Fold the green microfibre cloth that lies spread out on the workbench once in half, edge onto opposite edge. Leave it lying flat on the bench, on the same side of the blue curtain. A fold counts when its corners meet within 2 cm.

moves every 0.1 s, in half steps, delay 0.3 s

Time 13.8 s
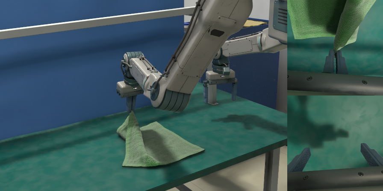C518 R576643655500600500402500482110e624558584 L487641630488597521412500452004e521590532

L564564533
L547554522
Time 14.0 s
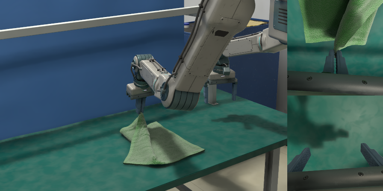C518 R576643655500600500402500482110e624558584 L495647635488597521412500452004e528591536

L533542515
L519524507
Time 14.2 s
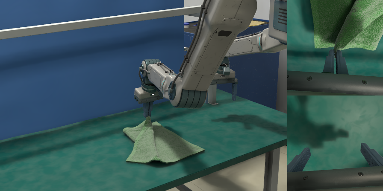C518 R576643655500600500402500482110e624558584 L501653638488597521412500452004e533591540

hold
hold
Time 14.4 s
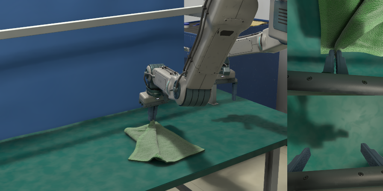C518 R576643655500600500402500482110e624558584 L504657640488597521412500452004e535591542

hold
L503498499500500500509
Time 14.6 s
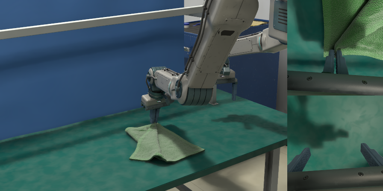C518 R576643655500600500402500482110e624558584 L505659641488597521412500453004e536591542

L503502499500500500522
L504502500
L508500502
L515496506
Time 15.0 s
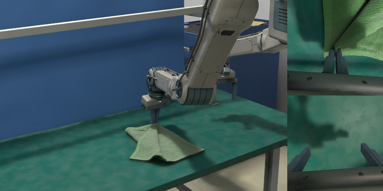C518 R576643655500600500402500482110e624558584 L505659641488597521412500453004e536591542

L520492510
L525494517
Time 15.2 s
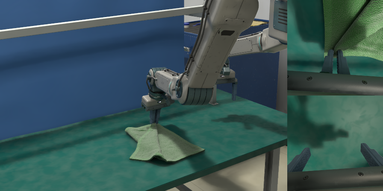C518 R576643655500600500402500482110e624558584 L505659641488597521412500453026e536591543

L528496524
L528502524
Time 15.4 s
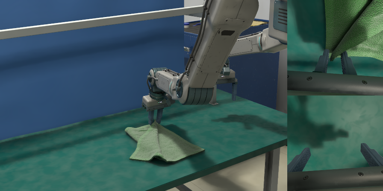C518 R575643655500600500402500482110e624558584 L506659641488597521412500453026e537591543

L527506518
L522506514
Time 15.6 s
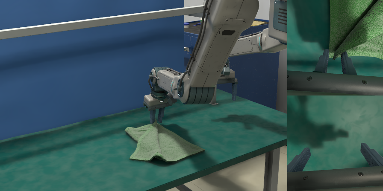C518 R576643655500600500402500482110e624558584 L508659643488597521412500452026e538590545

L521498511500500500514
L516482504500502500500
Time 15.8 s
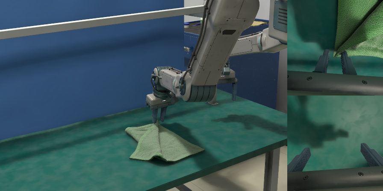C518 R576643655500600500402500482110e624558584 L511660645488597521412500452026e540589547

L512462495
L502444479502508501500
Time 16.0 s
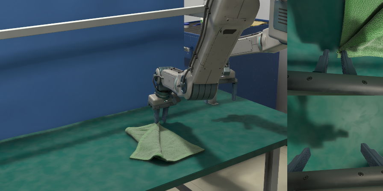C518 R576643655500600500402500482110e624558584 L512660647488597521412500452026e541588549

L494434459502512501500
L483432433502520501500
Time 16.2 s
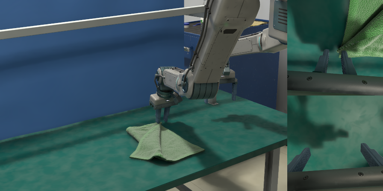C518 R575643655500600500402500482110e624558584 L514659647488597521412500453036e542589548

L474438412500526500500
L464450396500530500500
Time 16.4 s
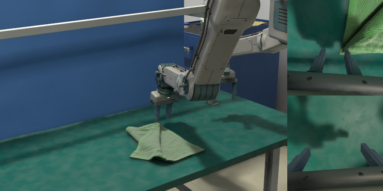C518 R576643655500600500402500482110e624558584 L514654645489597522411500455040e541591544

L459462388500534500500
L456474385502534501500
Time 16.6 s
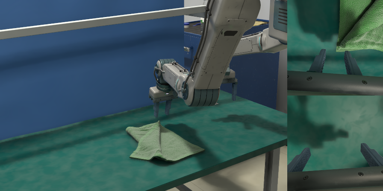C518 R576643655500600500402500482110e624558584 L512649640490597523408500460040e538594536

L455484382502536501500
L456490380500536500500
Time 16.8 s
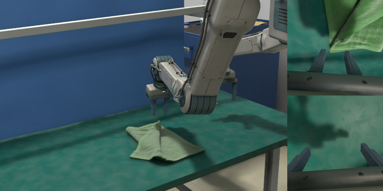C518 R576643655500600500402500482110e624558584 L509644631492597524405500469040e533597527

L454494379500536500500
L456498380500536500500
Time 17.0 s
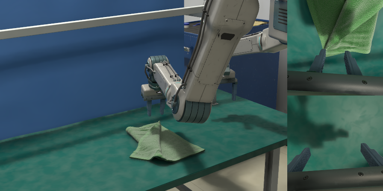C518 R576643655500600500402500482110e624558584 L505643621494597525402500479040e527598516

L456502380502536501500
L458502381502534501500
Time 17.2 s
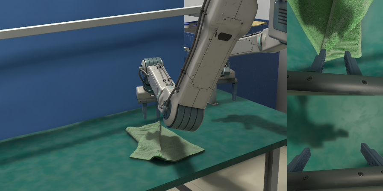C518 R576643655500600500402500482110e624558584 L501642611497597526401500489040e519597505

L457502383501534498500
L461502392501532498500
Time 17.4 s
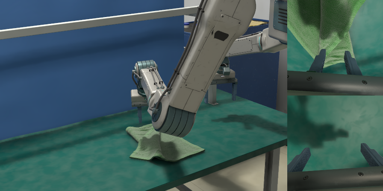C518 R576643655500600500402500482110e624558584 L496642601499596526400499500040e512594494

L465504403501530498500
L473504418500524500500
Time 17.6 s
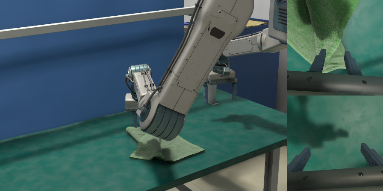C518 R576643655500600500402500482110e624558584 L492643591502596527401499510040e504589483

L480502435500518500500
L489500460500512500500
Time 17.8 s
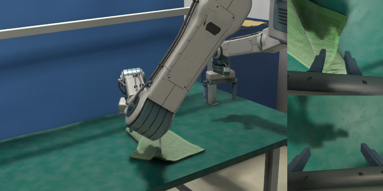C518 R576643655500600500402500482110e624558584 L489643581505596527402500520040e497582475

hold
hold
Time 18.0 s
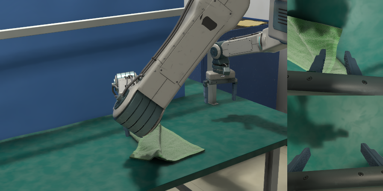C518 R576643655500600500402500482110e624558584 L486644575507596527404500527040e492577470

hold
L502516505496504503500
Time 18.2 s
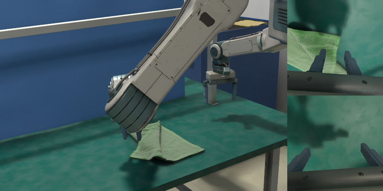C518 R576643655500600500402500482110e624558584 L485644571508596526405500530040e491574468

L504538513491508504500
L510558521488510505500
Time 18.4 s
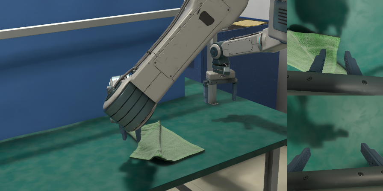C518 R576643655500600500402500482110e624558584 L485644571508596526405500531040e491574468

L510564523487510504500
L510562521489510503500
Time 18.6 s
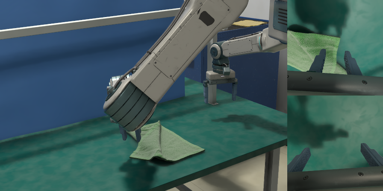C518 R576643655500600500402500482110e624558584 L485646572508596525405500532040e493578470

L506554514492508503492
L505544507
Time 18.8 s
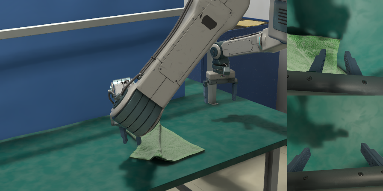C518 R576643655500600500402500482110e624558584 L485651574507597521406500535040e499584475

L504532502498502504482
L505518498499500502500
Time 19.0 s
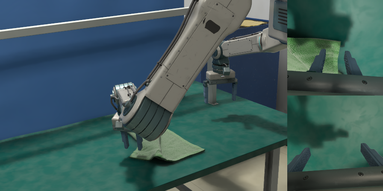C518 R576643655500600500402500482110e624558584 L486657576507598518407500538040e503587479

L508506497499500502471
L510504494
